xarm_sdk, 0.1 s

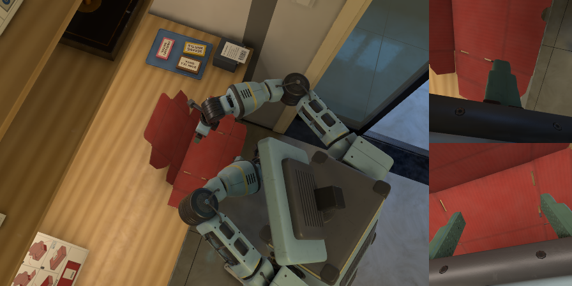R 575 -89 140, 14 6 -99, 24 -97 -2, 99. L 389 -35 111, 50 9 -86, -85 -15 -50, 0. Base. Camera 271 403 1591, 15 -31 -94, -80 -60 7
right.set_servo_cartesian([575.0, -89.4, 139.6, -178.6, -8.3, 13.4])
right.set_gripper_position(765)
left.set_servo_cartesian([389.3, -34.8, 111.0, -149.7, 0.0, -80.2])
left.set_gripper_position(0)
base.move(0.0, 0.0, 0.0)

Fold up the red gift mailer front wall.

right.set_servo_cartesian([575.1, -89.5, 139.4, -178.6, -8.4, 13.4])
left.set_servo_cartesian([389.5, -34.9, 110.9, -149.7, 0.0, -80.2])
left.set_gripper_position(3)
base.move(-19.0, -31.2, 3.0)
